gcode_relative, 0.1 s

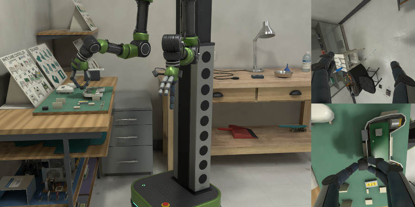R 503 -171 95, -4 -9 -99, -89 45 -1, 20, tips 0 -19 146, 12 18 147, -12 18 147. L 346 471 130, 43 40 -81, -60 -54 -59, 126, tips 0 75 145, 12 -74 147, -12 -74 147. Base. Camera 1059 1621 474, -48 -84 -26, -87 50 -1

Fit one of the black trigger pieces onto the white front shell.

T1 G91 G1 X-1.2 Y0.0 Z-0.8 A0.0 B0.0 C0.0 S5.5
